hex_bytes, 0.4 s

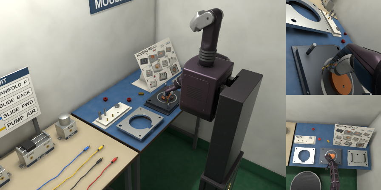R 165 1016 1419, -9 100 1, -100 -9 3, 0, tips 13 31 104, 13 49 106, 5 37 60, -8 34 53, -18 33 48. Base. Camera 1070, 0 57 82, 100 0 0

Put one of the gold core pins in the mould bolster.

7FF7FC870800800800FFF800800800800800800800800800800800800800800800800800800
